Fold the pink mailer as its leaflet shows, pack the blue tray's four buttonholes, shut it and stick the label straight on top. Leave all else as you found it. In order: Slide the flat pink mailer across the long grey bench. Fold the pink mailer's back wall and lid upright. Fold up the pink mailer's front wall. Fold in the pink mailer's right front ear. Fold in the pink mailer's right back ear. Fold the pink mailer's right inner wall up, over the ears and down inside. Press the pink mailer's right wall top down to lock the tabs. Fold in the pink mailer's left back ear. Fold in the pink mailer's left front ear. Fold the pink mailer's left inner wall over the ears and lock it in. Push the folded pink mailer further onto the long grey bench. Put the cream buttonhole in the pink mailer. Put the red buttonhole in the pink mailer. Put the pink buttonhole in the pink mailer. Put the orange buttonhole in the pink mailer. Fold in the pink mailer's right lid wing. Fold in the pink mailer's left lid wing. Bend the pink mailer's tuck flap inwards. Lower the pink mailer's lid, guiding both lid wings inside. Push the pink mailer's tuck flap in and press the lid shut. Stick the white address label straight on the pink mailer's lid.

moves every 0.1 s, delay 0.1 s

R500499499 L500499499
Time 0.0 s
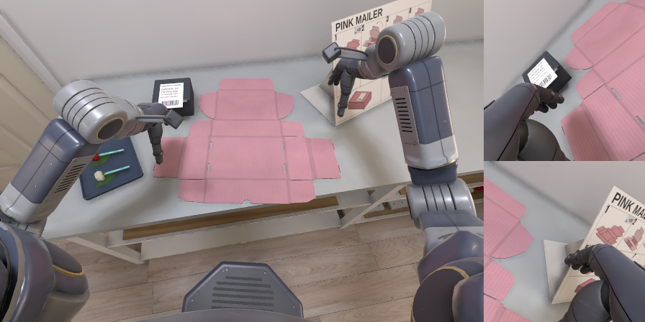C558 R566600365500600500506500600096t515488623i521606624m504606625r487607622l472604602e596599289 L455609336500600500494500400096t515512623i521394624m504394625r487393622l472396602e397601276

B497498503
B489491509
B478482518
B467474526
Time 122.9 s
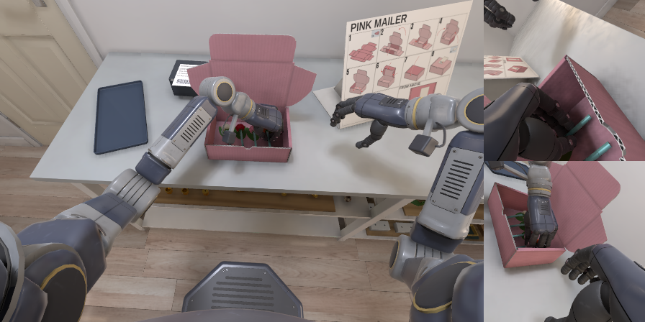C558 R567603337486598515435479573062t515509624i521586625m504585625r487586622l473588609e590619265 L524634357515597518401513508003t514464625i521445626m505447625r487443622l472448609e443611299

hold
hold
hold
L498500499
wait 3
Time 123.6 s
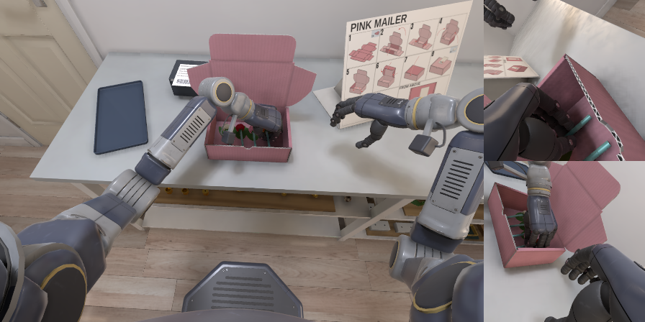C558 R567603337486598515435479573062t515509624i521586625m504585625r487586622l473588609e590619265 L524635358515597518401513508003t514464625i521445626m505447625r488443622l472448609e443611299

Rt500509500i500490500m500492500r500492500l500491500 L499499499t500496498i500503499m500500499
Rt500504500i500497500m500499500r500494500l500494500 L499498499t501500500i500501500m500501500r500501500
Rt501516499i500492500m500496500r500494500l500495500 L499497499t500501500i500498500m500498500r500498500l500498500
Rt500504500m500495500r500495500l500497500 L499493499t500502500i500497500m500497500r500496500l500497500
Rt500503500m500495500r500495500l500496500 L499480497t499503500i500496500m500495500r500495500l500495500
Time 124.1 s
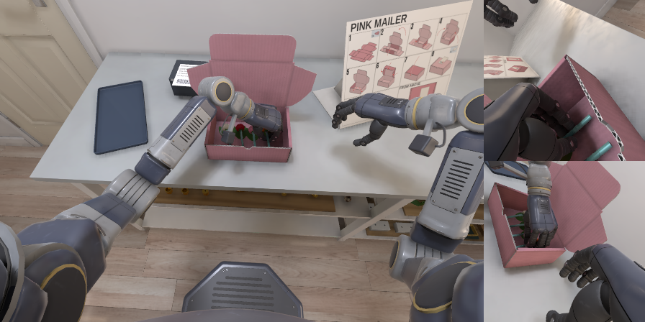C558 R567603337486598515435479573045t516520624i521578625m504581625r487579622l473581609e590619265 L524634357515597518401513508006t515466625i521444626m505446625r488442622l472447609e443611299

Rt499499500i500497500m500495500r500496500l500496500 L499468495500499500500t500507500i500492500m500491501r500493500l500492500
Rt500505499i500497500m500499500 L498464493500495500500t500514499i500485499m500484500r500491499l500482500e495491508
Rt501518496i500491499m500496499 L496467491498490500500t500511499i500487499m500486500r500490500l500485501
Rt500502500i500499500m500499500 L494478490497486500500r500492500l500490500
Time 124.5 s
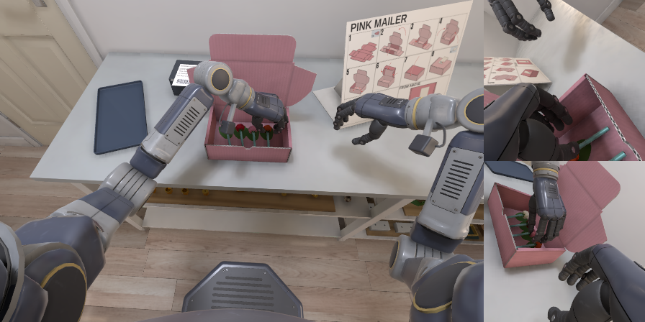C558 R567604337486598515435479573037t515523624i521573625m504576625r487574622l473576609e590619265 L523621355514597519401513503029t515476624i521432625m504432625r488433621l472433609e441609302

Rt500508499i500495499m500495499 L494490491497483499500t500502500i500497500r500495500l500494500
R499500502499502502500t499490502i500504501m500500501 L494496491497482499500
R499500506498504504500 L493496491497482500500
R499500509497506506500m500501501 L493496491497482500500
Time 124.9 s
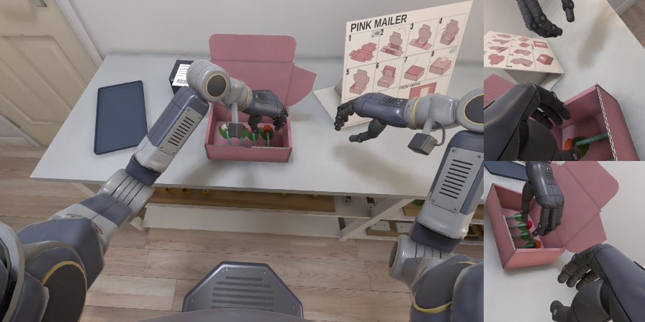C558 R567604338485598515437479574031t515526624i521571625m504573625r487574622l473576609e590619265 L520616352510598517404514477038t515480624i521427625m504427625r488426622l472425610e440611299

R499501510497508507500 L493496492497481500500
R499501511497508508500 L493496492497481500500
R499501512497508508500 L494496491497482500500
R499501512496509508500 L494496491497482500500
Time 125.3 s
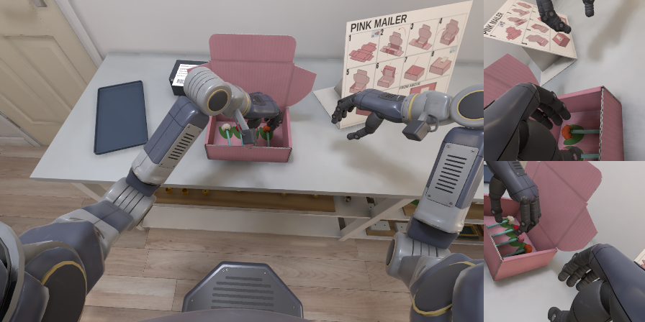C558 R566604342475596512448476582038t515521624i521573626m504573626r487574622l473576609e589619267 L517615348506599514414512450038t515480624i521427625m504427625r488426622l472425610e440614295

R499501511496509508500 L493497491497482500500
R499501511497508508500 L493496491497482500500
R499501511497508508500 L493496492497482500500
R499501511496509508500 L493496492497482500500
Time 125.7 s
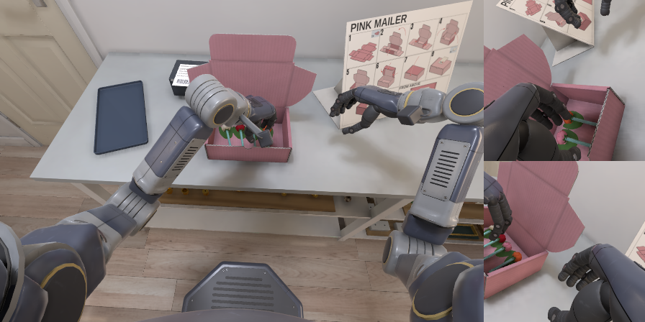C558 R566605348465593510462476589038t515521624i521573626m504573626r487574622l473576609e588619268 L514613345503599511431510428038t515480624i521427625m504427625r488426622l472425610e442616294

R499502511496509508500 L493496492496482500500
R499501512497509508500 L493496491496482500500
R499501513497508508500 L493496491497482500500e506497505
R499501517497508507500 L493496492497482500500
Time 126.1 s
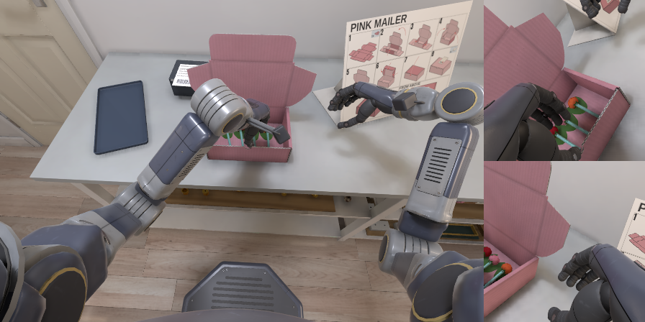C558 R565605353455589510477477595038t515521624i521573626m504573626r487574622l473576609e586620269 L511612341501600506454506411038t515480624i521427625m504427625r488426622l472425610e446616294

R500501523497507506500 L493497492497481500500
R500500529498505504500 L493499492497481500500
R499499533 L494505492497483500500
R494499531 L495524494498488500500
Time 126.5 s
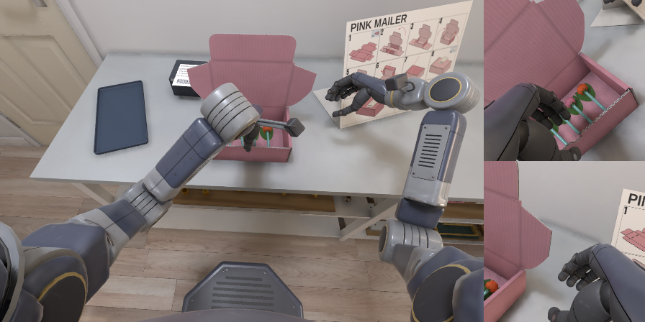C558 R565606365449585511487480597038t515521624i521573626m504573626r487574622l473576609e586617274 L508611338500600502481502402038t515480624i521427625m504427625r488426622l472425610e449615295

R488499526501500500500 L497542496499494500500
R480499515 L498544498
R474499505 L499537499
R476499500 L499528499e493509481
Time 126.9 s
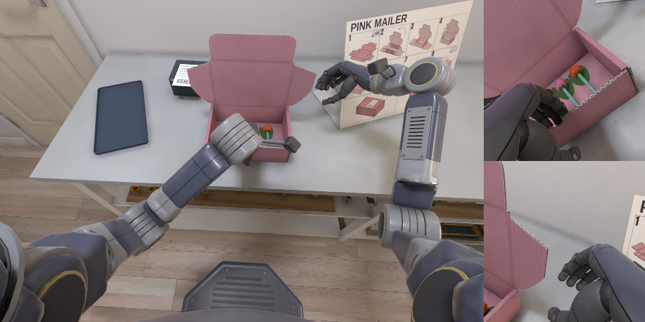C558 R559606374449585511487480597038t515521624i521573626m504573626r487574622l473576609e586613281 L508628337500600500489500401038t515480624i521427625m504427625r488426622l472425610e448622285

R481499496 L499522499
R487500484 L499518499
R490500471e497512481 L500516499500500500500
R485500464 L500512498
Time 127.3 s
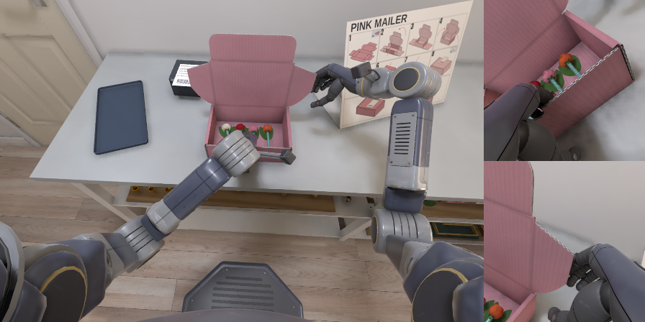C558 R552606370449585511487479597038t515521624i521574626m504573626r487574622l473576609e583616279 L508636337501600501489501401037t515480624i521428625m504428625r488426622l472425610e445625277

R476502466 Li500498501m499498501
R466501479 Lm499497501
R459498492i501497499 Li500497501
R462496504i502496499 Li501496502m500496502
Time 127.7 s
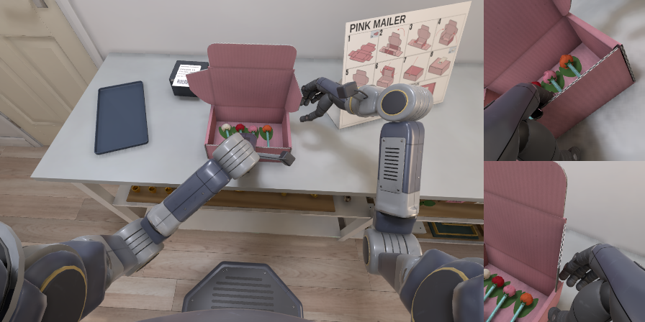C557 R541606360449585512488479597039t515521624i520575626m504573626r487574622l473576609e579622272 L508637338501600503489503401036t515480624i521429624m504429624r488426622l472425610e445626277

R472497511 Lm500495502
R495499504 Li501495502
R516500494 Lm500495502
R532501491i500502501 Li501494502
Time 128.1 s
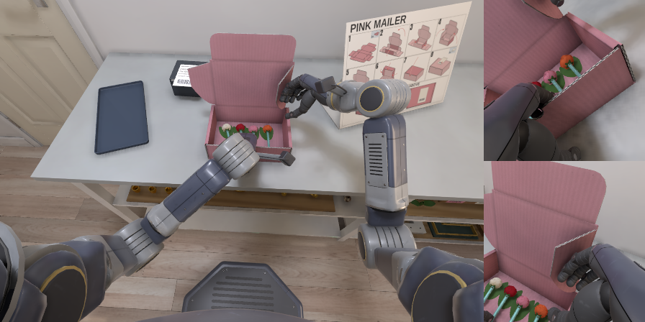C557 R535606361449585511487479597037t515520624i522570625m504573626r487574622l473576609e578621275 L508637338502600503489503401036t515480624i521429625m504428625r488426622l472425610e445626277

R537501494 Lm500494502
R533500499i500502501 Li501494502
R525500503 Li501493501
R514500503 Lm500495502
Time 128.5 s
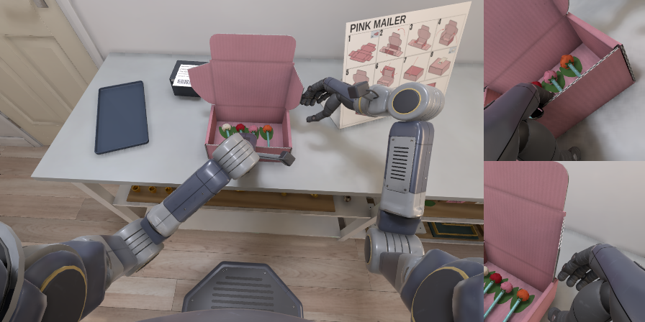C557 R549606359449585512487479597038t515520624i522573626m504573626r487574622l473576609e580622272 L508636338501600503489504401037t515480624i521429626m504427625r488426622l472425610e445626277

hold
R500500500 Li500492501
hold
Li500492501m500495502
Li501491501
R499500501 Lm500495502
R499501502
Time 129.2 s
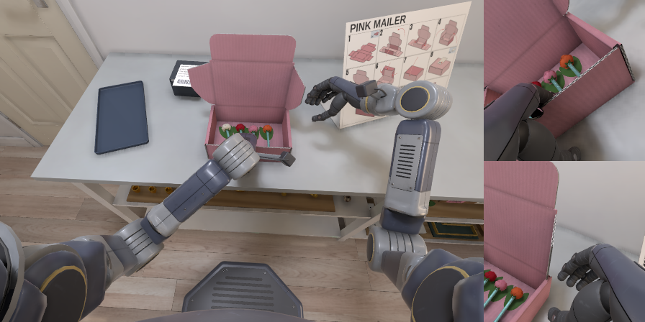C557 R551606360449585511487479597038t515520624i522573626m504573626r487574622l473576609e581621272 L508636338501600503489503401038t515480624i521428625m504426625r488426622l472425610e445626277

hold
Li501491502
hold
Li501490501
L499504499i501490501
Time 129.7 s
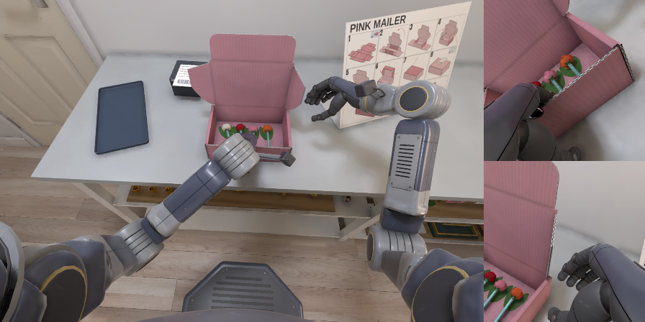C557 R551606360449585511487479597038t515520624i522573626m504573626r487574622l473576609e581621272 L508636338501600503489503401038t515480624i521428625m504426625r488426622l472425610e445626277

L499489499m500496502
L499471500i500493501
L500454499i499504500m500502500
L495449499500500499500i499508499m500504498
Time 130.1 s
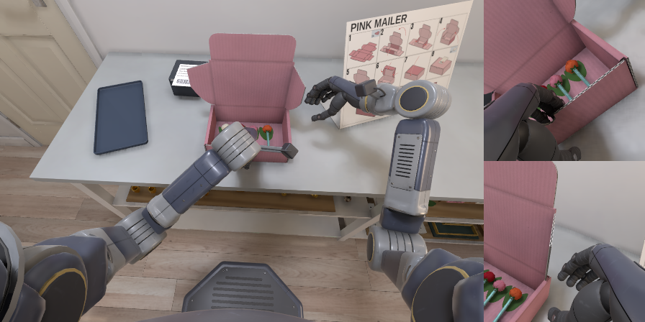C558 R551606359449585511487480597038t515520624i522573626m504573626r487574622l473576609e581621271 L507628337500600500489500401045t515480624i522418627m504422627r488426622l472425610e446624281

L487452503500501497500e500481529
R494499492499501498500 L475464510501503494500i500504499m500502499
R484498481498503493500 L462480517502504490500
R474497470497504488500e497503497 L454492519502504488500
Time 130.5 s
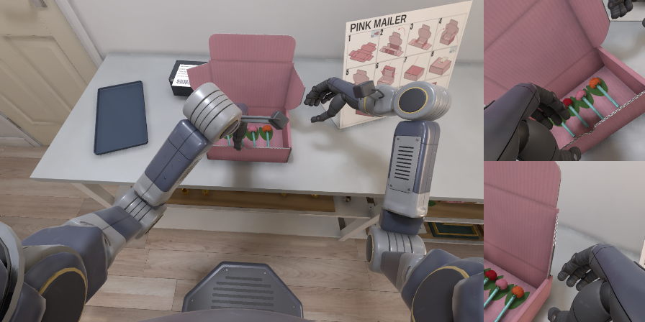C558 R549606357451587511488481597038t515520624i522573626m504573626r487574622l473576609e580621271 L500610340507600502486503401039t515480624i521426625m504426625r488426622l472425610e446617292

R469497464495504485500 L452495519502504487500
R465499464495505484500 L453496520503504487500
R460501467495505484500 L453497521503504487500
R454503475495505485500 L453497521503504488500
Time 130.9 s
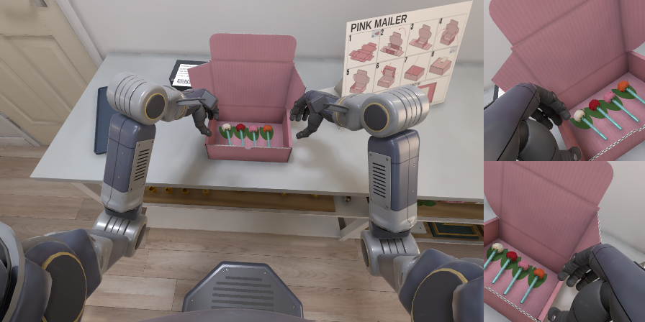C557 R536605342472596508492489599038t515520624i522573626m504573626r487574622l473576609e579622272 L481608350526596504481509402038t515480624i521427625m504426625r488426622l472425610e437622283

R450506486495505486500 L453497521503504488500
R448511494495505487500 L454497522503504487500
R449516498495504488500e473482533 L455497524503504487500
R460526500497503491500e480492515 L464497530502503490500
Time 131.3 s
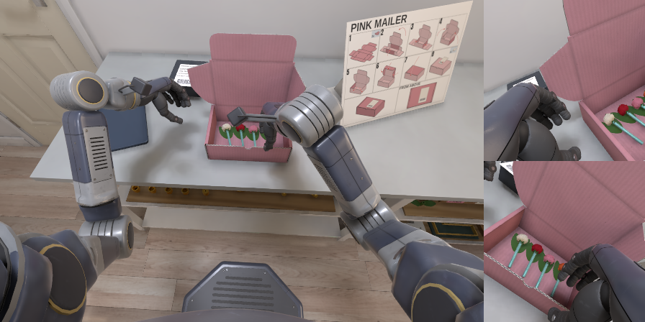C558 R515610337493600502498498600038t515520624i522573626m504573626r487574622l473576609e571616286 L461606360545589505477517404038t515480624i521427625m504426625r488426622l472425610e431622279

R478540500499502495500e493509491 L479498540501502494500
R493546499 L500499541501500497500
R500541499 L520499533
R501531498 L531499520
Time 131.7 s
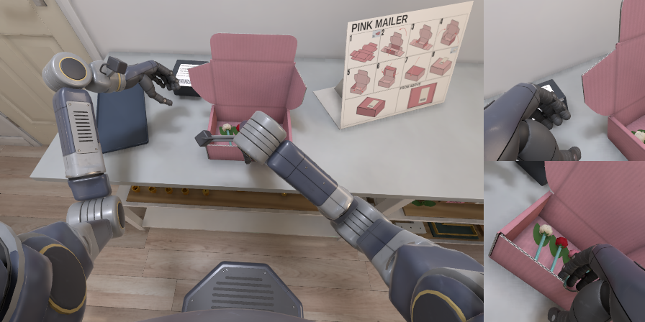C558 R507626337500600500501500600038t515520624i522573626m504573626r487574622l473576609e566617285 L455606376553585505477520405038t515480624i521427625m504427625r488426622l472425610e427616287

R501523498 L533499506
R501519499 L525500490
R500518499 L514500474
R500513499 L510500464e503515478
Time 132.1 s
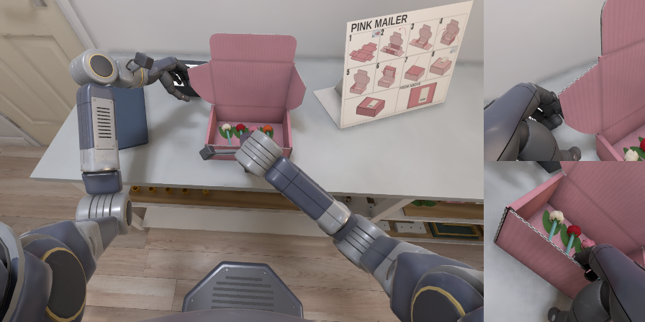C558 R507636337500600501501499600037t515520624i521572626m504573625r487574622l473576609e567622276 L466606377552585506477521405038t515480624i521427625m504427625r488426622l472425610e430616290

R500512497i499502500 L516502462
Rm500502500 L526502469
L537500481i501503500
Ri500503501m501503501 L540498495i501503500
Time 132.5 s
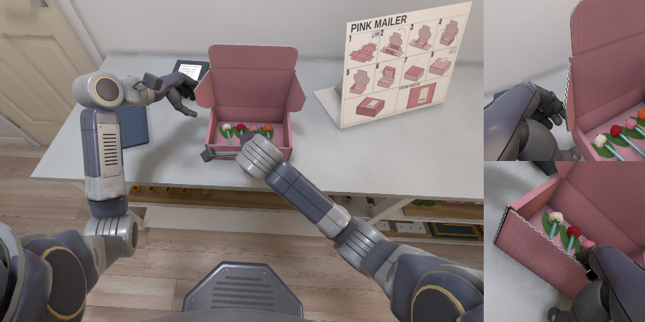C557 R507637338499600504501496600036t515520624i521571624m504572624r487574622l473576609e568623275 L474606363552585507478521405039t515480624i520425625m504427625r488426622l472425610e434622281

Ri500504501 L536497506i501503500
Rm500503502 L518497507
Ri500504502m500503502 L494499499500501500500i501500500
R500510498496500499500m500504502 L474501494i501499500
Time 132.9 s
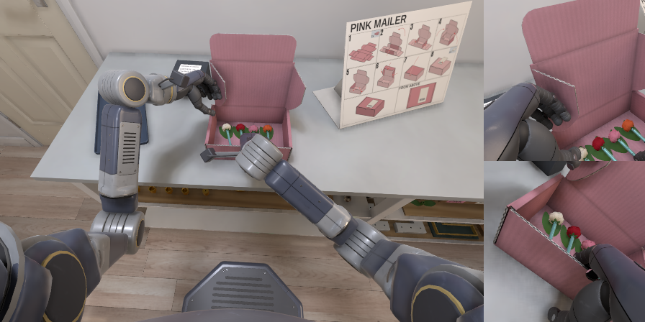C557 R507637338499600504501496600036t515521624i521572624m504572624r487574622l473576609e567623275 L484605364552585506477521405037t515480624i521429625m504427625r488426622l472425610e436622283

Ri500505502 L464501496i501498500
R501511498m500504502 L465500500i500497500
Rm500504502 L471500504
Ri501506501 L481500505
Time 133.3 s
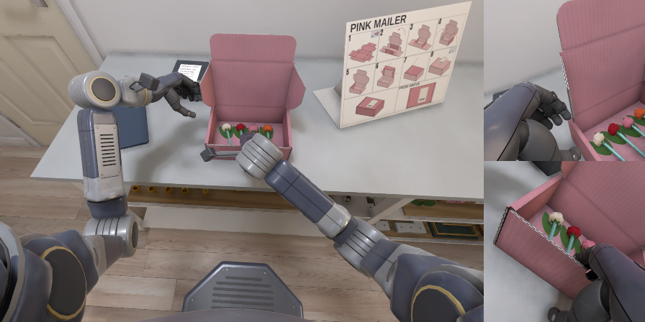C557 R507636338499600503501497600037t515521624i521572625m504572625r487574622l473576609e567623276 L470605363552585506477521405038t515480624i522427625m504427625r488426622l472425610e434622281

Rm500505502 L492500503
Ri501507501
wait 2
Ri500507501
Rm499506502
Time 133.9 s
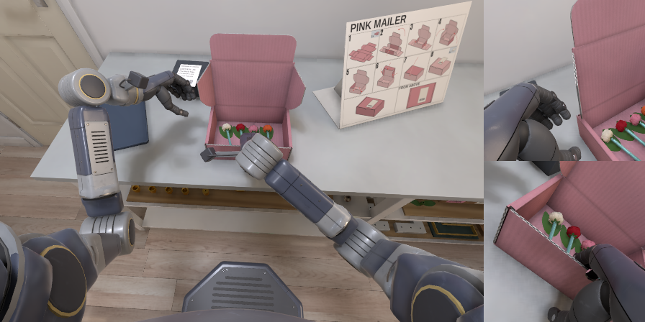C557 R507636338499600503500497600037t515520624i521572625m504573625r487574622l473576609e567623275 L466605364552585506477521405039t515480624i521426625m504427625r488426622l472425610e432622281

Ri501508501 L502500501
hold
Ri501508502
hold
Rm499506503
R501509498i501509501 Lt500504500i500496500m500495500r500495500l500495500
R501496498i501509501 L501496497502499501500t500513500i500487500m500487500r500487500l500487500
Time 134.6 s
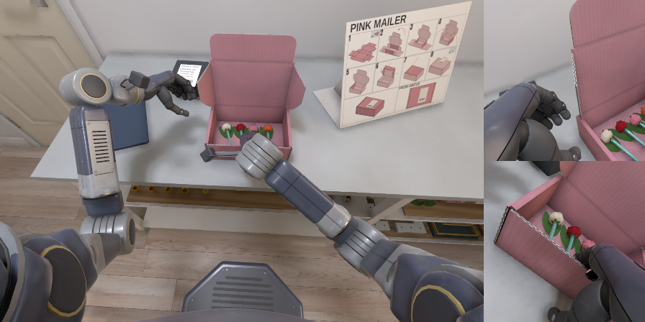C557 R507636338499600503500497600037t515520624i521572626m504573625r487574622l473576609e567623276 L467605364552585506477521405039t515480624i521426625m504427625r488426622l472425610e432621282

R501479499 L502490493504497502500t500513500i500487500m500487500r500487500l501489500
R501460499i500499500m500501500e497481532 L504485490507496503500
R501450497499498500500i499494499m501496498 L505482486508495504500l501498499
R505456499500493500500i499493499m501495498 L505481485509494504500
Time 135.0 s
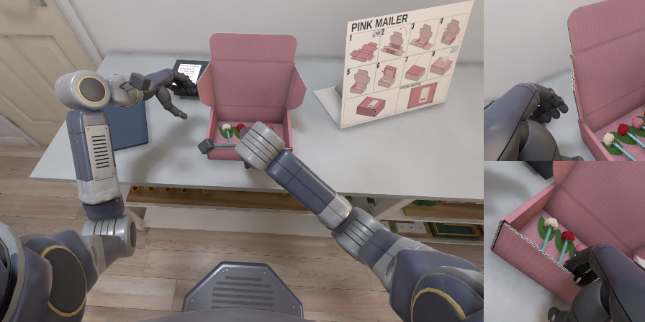C558 R507628337500600500501500600044t515520624i522580626m503578627r487574622l473576609e567619282 L467602362550586513480526406064t514492624i521413625m504413625r488413622l473412610e433622279

R509468500500488500500 L505481486509494504500
R512483502500484500500 L505481487509495504500l499497499
R514495503500482500500 L506481487509495504500
R515500502500481500500 L506482487509494504500
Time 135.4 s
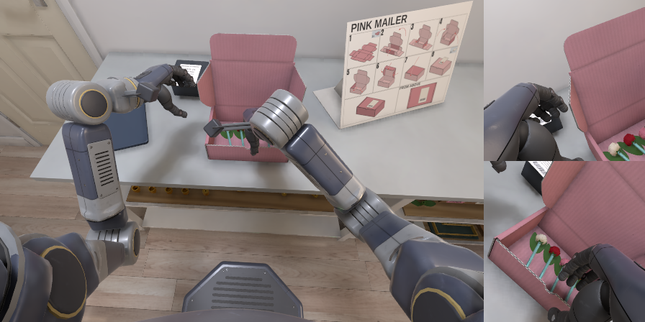C558 R510613337500600500484500599038t515520624i521574626m504574626r487574622l473576609e569614289 L469594357542586529486538408066t515494624i521413625m504413625r488412622l474414610e435624276

R514500502500481500500 L507482488509494504500
R514500502500481500500 L510482491509495504500
R514500502500481500500 L512482495508495505500
R514500502500481500500 L516483500508495506500e500495512
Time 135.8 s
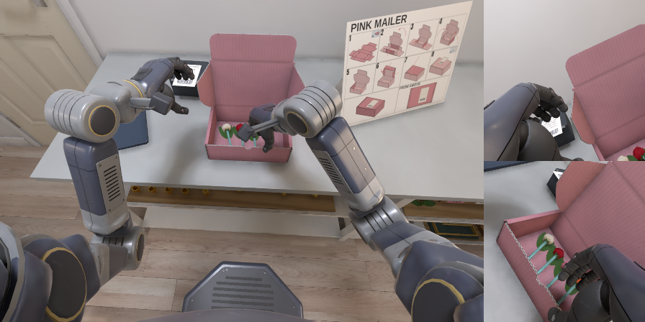C558 R516614339500600500457500590038t515520624i521573626m504573626r487574622l473576609e575615285 L472586353534583544491549413066t515494624i521413625m504413625r488412622l473414610e437625275

R514500503500482500500 L519483504509495506500
R514499503500482500500 L521484508509496506500
R513499502500481500500 L524484510508496506500
R513500502500481500500e513495500 L525485511508496506500
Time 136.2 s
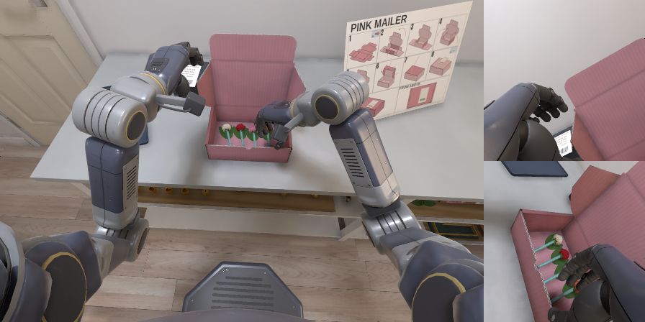C558 R522614340500600500433500574038t515520624i521573626m504573626r487574622l473576609e580615283 L479578355523579556492559420066t515494624i521413625m504413625r488412622l473414610e438623281

R514500502500481500500 L525486512508496506500
R514500502500481500500 L524488513508495506500
R513500502500481500500 L522490515508495505500
R513499502501481500500 L520493517507496503500
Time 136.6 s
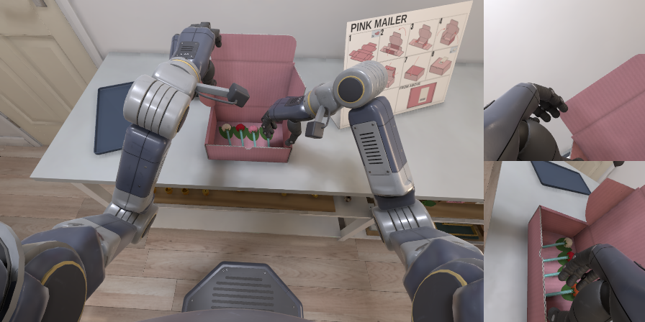C558 R528614341500600500414500552038t515520624i521573626m504573626r487574622l473576609e585612283 L489572361512574566492567426066t515494624i521413625m504413625r488412622l473414610e443618291

R513500502500481500500 L519495518506497501500
R513500502500482500500 L518498519506497500500
R513503502500482500500 L516500520506497499500
R511517501500485500500 L512504518506498499500
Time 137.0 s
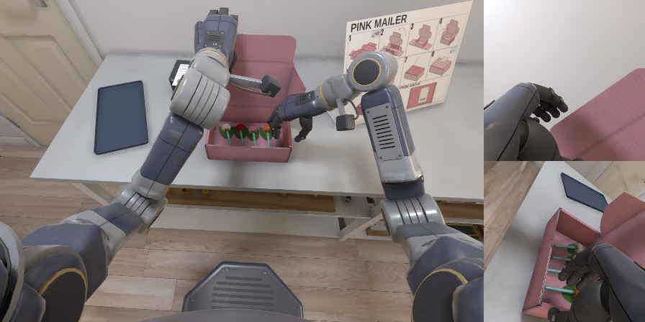C558 R534614343500600500403500525038t515520624i521573626m504573626r487574622l473576609e588609285 L498570370506568574494574433066t515494624i521413625m504413625r488412622l473414610e447615295

R507533501500490500500 L508508514506498499500
R503539500500495500500 L504512510507499499500
R500537499 L501514507507500500500
R499529499 L499514506506500500500e493509487
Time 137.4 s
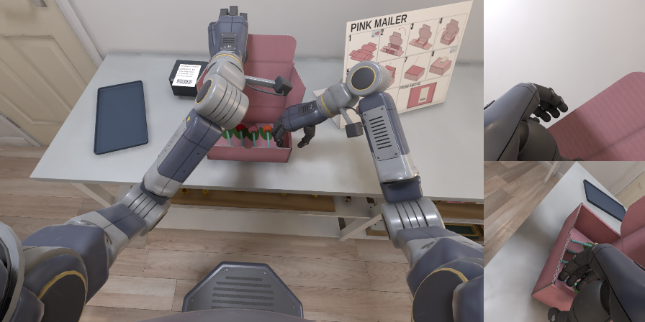C558 R537626343499600500400499509038t515520624i521573626m504573626r487574622l473576609e587611282 L502573377504560580497580440066t515494624i521413625m504413625r488412622l473413610e448617293

R500522499 L499512504506500499500
R500519499 L499509499509500499500
R500516499e500503495 L499506494512500499500l499497499
R500512499 L499505491515500499500l499500500
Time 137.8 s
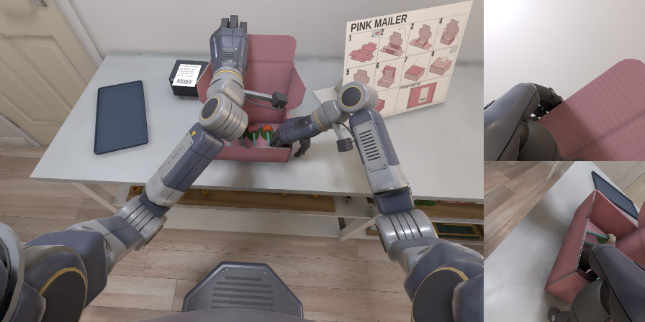C558 R537636343499600500400499509038t515520624i521573625m504573625r487574622l473576609e586615278 L502577379505551586497586449066t515494624i521413625m504413625r488412622l473411609e446621286

L499506491517500499500l499499500
Rm500502501 L499507492518500499500
Ri501502501 L499508492519500498500
Ri501503501m500503501 L499508491517500498500l499500500
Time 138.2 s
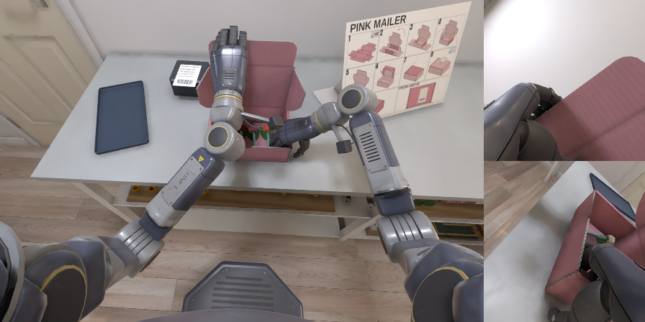C557 R537637344497600501400497509036t515520624i521572624m504572625r487574622l473576609e586615279 L502578376505528596498596472066t515494624i521413625m504413625r488412622l473408608e445627275

L499510489513500499500
Ri500503502m499504501 L499514483504500499500t501500500l499502501
Ri500503502 L499519479495500499500i499503501
Ri500504502 L499522479487500499500l499506502
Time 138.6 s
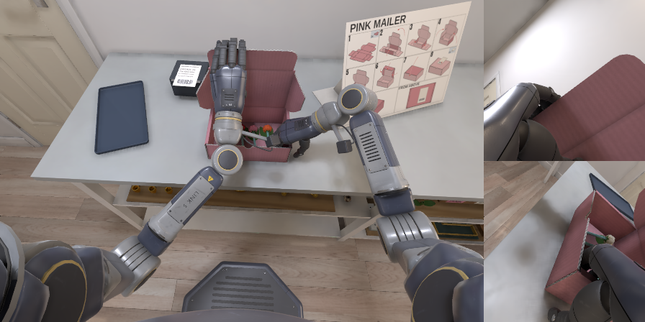C557 R537637344497600501400497509037t515520624i521572624m504572625r487574622l473576609e586615279 L501580370505510599498599490068t515493624i521409625m504413625r488412622l472404607e444629266

L499523484481500500500i499509501l499508503
Rm500502501 L498522490479500500500i500512501l499510503
Ri501504501 L498517495480499500500i500511501r500501500l499509503
Rm500501501 L499515499480499500500i500507500l499506502
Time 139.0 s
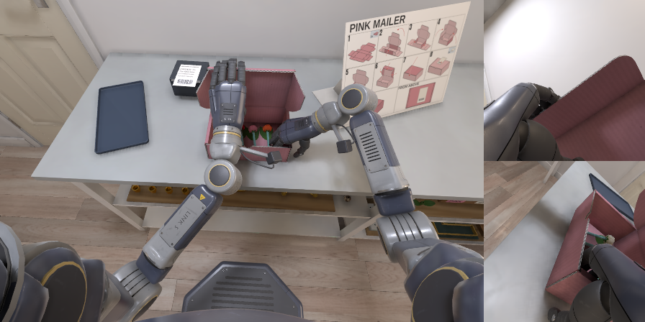C557 R537636345497600501400497509038t515520624i520572625m504574625r487574622l473576609e586615279 L501588361505532594498595468067t515493624i520412625m504412625r488411622l472407608e446631256

Ri501505501 L500518504480500501500i500507500m500502500l500504501
L500518508482500501500l501503501
Ri501505502 L500518510485500501500i501509501m500505500r500503500l502502500
L500518510489500500500i501512501
